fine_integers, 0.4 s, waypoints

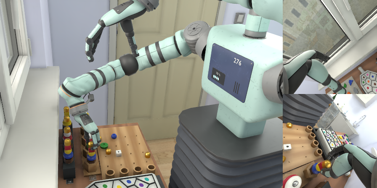R 486 -147 122, 0 0 -100, -35 94 0, 27, tips 13 19 105, 20 58 105, 5 59 105. L 482 83 530, 0 0 -100, -100 0 0, 81, tips 13 10 103, 18 -89 104, 3 -90 105. Base. Camera 637 590 705, -36 -82 -45, -93 37 8
48590,-14734,12199,5512,-30907,-57,2672,1253,1939,10477,2048,5850,10481,521,5891,10529,48243,8309,52970,-22218,22192,4,8060,1271,1033,10331,1782,-8907,10425,341,-8956,10524,0,0,0

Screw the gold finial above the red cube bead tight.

48583,-14649,12320,8727,-30163,-49,2644,1268,1940,10482,2047,5856,10479,472,5868,10532,48207,8391,52982,-22217,22194,2,8060,1271,1033,10331,1782,-8907,10425,341,-8956,10524,-6,5,1
